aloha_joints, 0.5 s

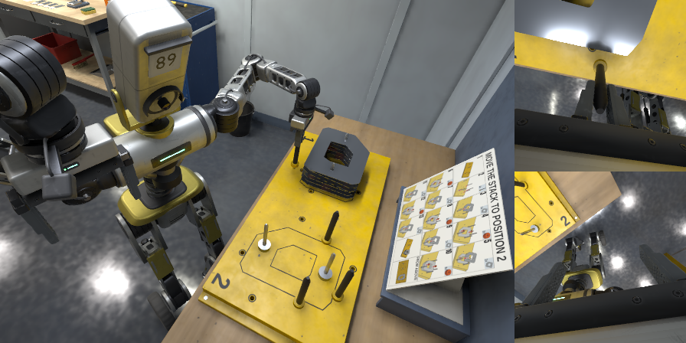R joints -12 147 50 81 146 -113 36, 332 -229 466, 0 0 -100, 0 -100 0, 110. L joints 82 123 -69 132 -77 97 31, 190 452 158, 1 0 -100, 35 -94 0, 18. Torso joints 423. Base. Camera 675 -241 814, -50 50 -70, 68 73 4
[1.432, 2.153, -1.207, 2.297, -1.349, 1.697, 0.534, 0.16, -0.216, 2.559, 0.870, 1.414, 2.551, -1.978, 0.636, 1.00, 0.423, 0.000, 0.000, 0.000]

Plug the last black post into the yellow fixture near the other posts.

[1.338, 1.687, -1.035, 2.396, -1.328, 1.746, 1.099, 0.00, -0.215, 2.557, 0.869, 1.415, 2.551, -1.978, 0.636, 1.00, 0.423, 0.000, 0.000, 0.000]
